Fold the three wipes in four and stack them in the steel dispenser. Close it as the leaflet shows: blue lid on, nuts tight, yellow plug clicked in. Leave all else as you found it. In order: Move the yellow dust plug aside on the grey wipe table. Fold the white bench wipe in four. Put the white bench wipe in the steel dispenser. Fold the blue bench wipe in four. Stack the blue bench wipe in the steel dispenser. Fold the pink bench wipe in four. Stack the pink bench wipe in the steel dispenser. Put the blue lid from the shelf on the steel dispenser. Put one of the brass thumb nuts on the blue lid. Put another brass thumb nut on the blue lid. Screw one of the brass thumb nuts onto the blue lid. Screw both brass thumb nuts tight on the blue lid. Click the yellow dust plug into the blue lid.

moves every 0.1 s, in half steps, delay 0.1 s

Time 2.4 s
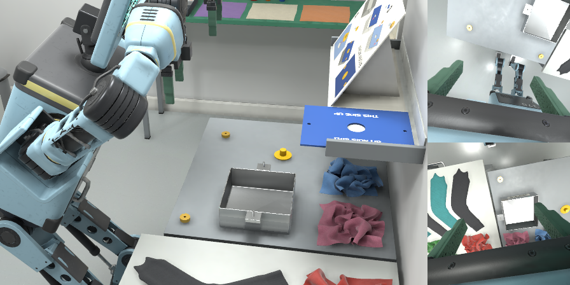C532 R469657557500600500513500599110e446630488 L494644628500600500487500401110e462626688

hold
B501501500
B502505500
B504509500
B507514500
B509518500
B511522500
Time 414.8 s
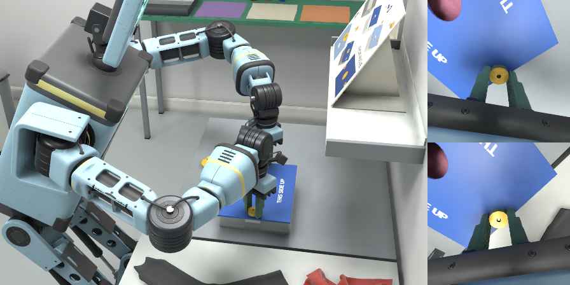C532 R516741542500600500570500429027e468699483 L528739598500600500452500588028e498669668

L500500500500530500500
L500500500501530498500
L500500500501530498500
L499500502500530500500
L499500502500530500500
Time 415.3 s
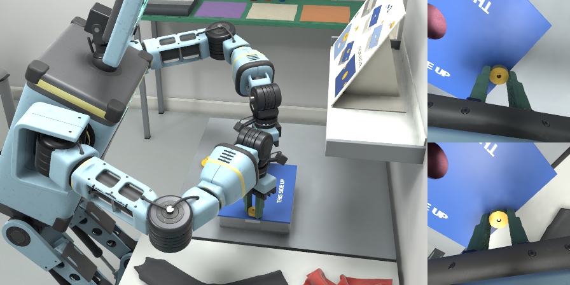C532 R516741542500600500570500429027e468699483 L528739598500600500482500598028e498670669

L500500500500530500500
L500500500500524500500
hold
hold
hold
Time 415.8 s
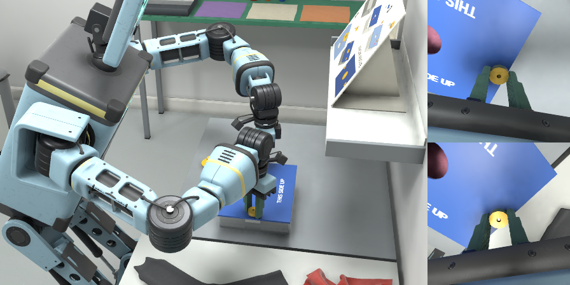C532 R516741542500600500570500429027e468699483 L528739598500600500499500600028e498671669

L499498502500518500500
L500498500500550500500
L500500500502572501500
L498500499500578500500
L498500499500578500500
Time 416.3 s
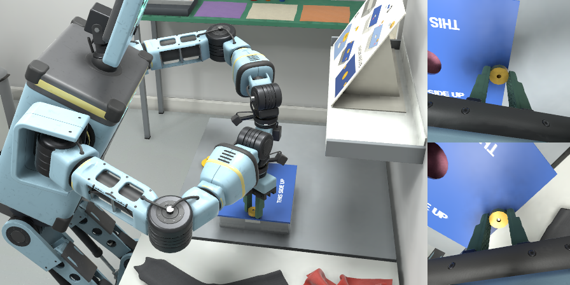C532 R516741542500600500570500429027e468699483 L528739598500600500545500590028e498672669

L500500500500580500500
L500500500500580500500
L499500502500578500500
L498500501501578498500
L498500501501580498500
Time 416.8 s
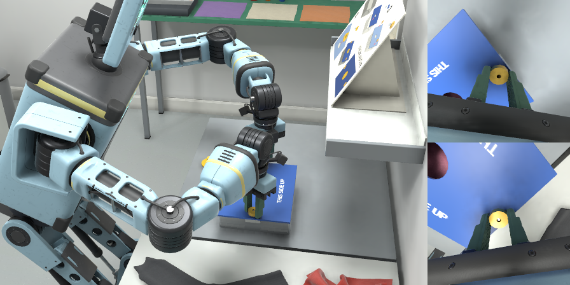C532 R516741542500600500570500429027e468699483 L528739598500600500591500542027e498674669

L498500501500580500500
L500500500500580500500
L500500500500578500500
L500500500500578500500
L500500500500580500500
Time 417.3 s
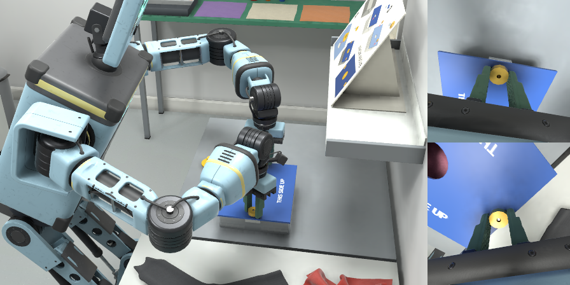C532 R516741542500600500570500429027e468699483 L528739598500600500595500469027e498676670

L499500502500580500500
L499500502500578500500
L499500502501578498500
L500500500501580498500
L499498502500580500500
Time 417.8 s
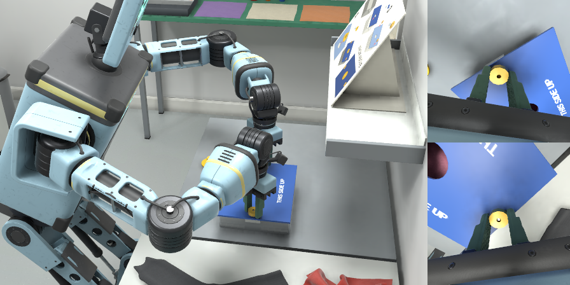C532 R516741542500600500570500429027e468699483 L527739598501600500548499412027e498677670

L499498502500580500500
L499500502500578500500
L500502500502578501500
L500500500502580499500
L500500500501580498500
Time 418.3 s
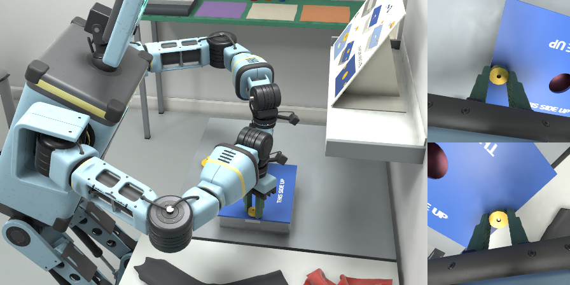C532 R516741542500600500570500429027e468699483 L527739598500600500475500403028e498679670

L500498500500574500500
L500498500500546500500
hold
hold
hold
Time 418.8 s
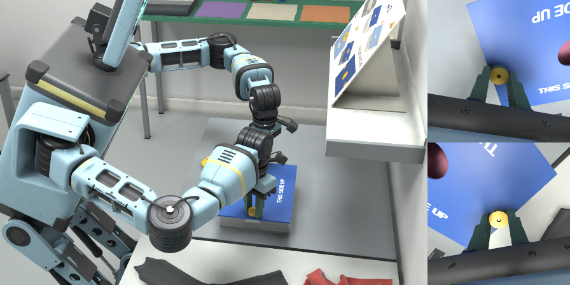C532 R517741542500600500570500429027e468699483 L527739598500600500437500423027e498679670

L500500500500500500516
hold
hold
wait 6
L499500498
hold
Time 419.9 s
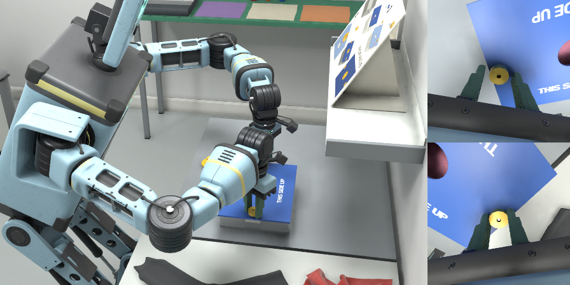C532 R517741542500600500570500429027e468699483 L527739598500600500437500423043e498679670

hold
hold
L500500500500478500500
L502500501500438500500
L501500502500410500500
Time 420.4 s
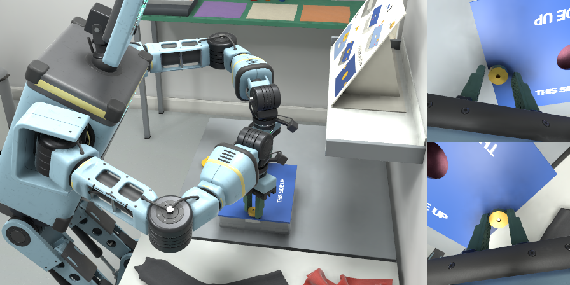C532 R517741542500600500570500429027e468699483 L527739598500600500447500415043e498679670

L501500502500402500500
L500500500500402500500
L500500500500402500500
L500502500499402502500
L502502501499402502500
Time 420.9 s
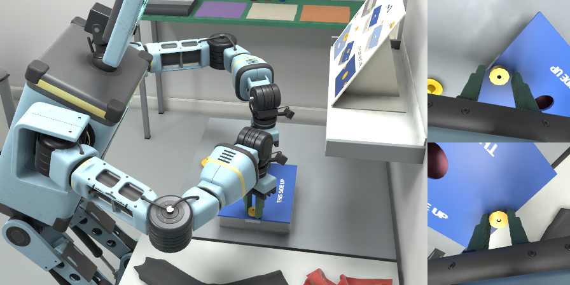C532 R517741542500600500570500429027e468699483 L528739598500600500544500410043e498680670

L502500501500402500500
L501498498500400500500
L499500498500400500500
L501500498500402500500
L500500500500402500500
